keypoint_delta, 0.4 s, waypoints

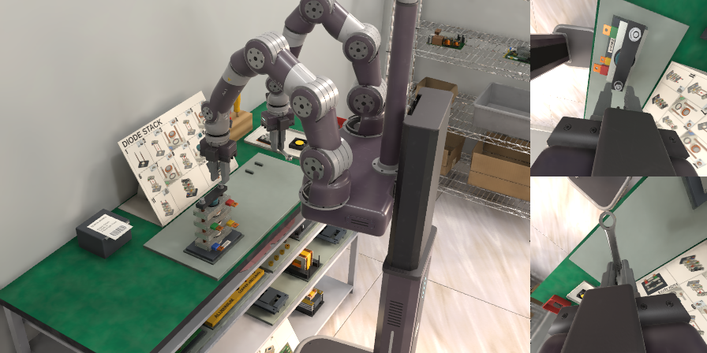R 37 1112 1863, 0 100 0, -89 0 -46, 13. L -133 1093 1653, 1 100 0, -89 1 46, 25. Base. Camera 1324, 0 55 83, 100 0 0

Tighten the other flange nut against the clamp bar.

R500500500489499494511499505 L500520499495499477505499524 B500500500
